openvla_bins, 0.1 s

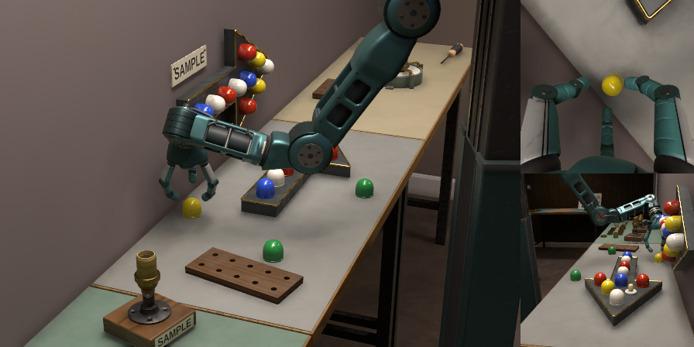R -156 35 1952, 1 77 64, -3 64 -77, 60, tips 0 -38 152, 33 19 152, -33 19 152. Base. Camera 887, 0 -91 -41

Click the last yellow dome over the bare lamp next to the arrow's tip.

128 131 129 128 128 128 103 128 128 128 127 128 128 129 128 128 128 128 128
